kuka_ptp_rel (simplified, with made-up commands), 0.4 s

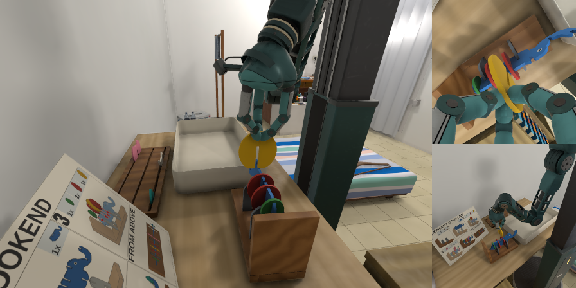R joints -84 10 131 -33 -111 -152, 172 314 257, 2 -4 -100, -83 -56 1, 1, tips 0 -7 151, 11 7 152, -5 3 152. Torso joints 783. Base. Camera 230 681 404, 8 -90 -42, -100 -7 -2

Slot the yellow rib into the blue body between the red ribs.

PTP_REL {A1 -2.35, A2 -1.20, A3 -2.99, A4 1.02, A5 3.66, A6 2.07}
GRIP(20.3)
